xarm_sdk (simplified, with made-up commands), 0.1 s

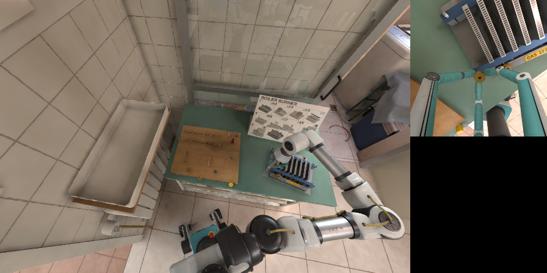R 309 -524 88, 0 0 -100, -97 24 0, 19, tips 0 -14 198, 15 9 199, -14 8 199. Base. Camera 156 -36 992, 47 -18 -86, -36 -93 -1
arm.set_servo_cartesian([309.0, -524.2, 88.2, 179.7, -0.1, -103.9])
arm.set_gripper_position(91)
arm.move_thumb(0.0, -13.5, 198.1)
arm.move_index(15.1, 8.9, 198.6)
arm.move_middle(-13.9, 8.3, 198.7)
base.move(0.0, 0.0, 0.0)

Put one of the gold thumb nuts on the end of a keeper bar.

arm.set_servo_cartesian([309.3, -524.9, 85.7, 179.9, -0.3, -104.0])
arm.set_gripper_position(18)
arm.move_thumb(0.0, 0.5, 194.1)
arm.move_index(-4.4, -3.0, 190.9)
arm.move_middle(8.1, -3.7, 189.7)
base.move(0.1, -0.2, 0.0)
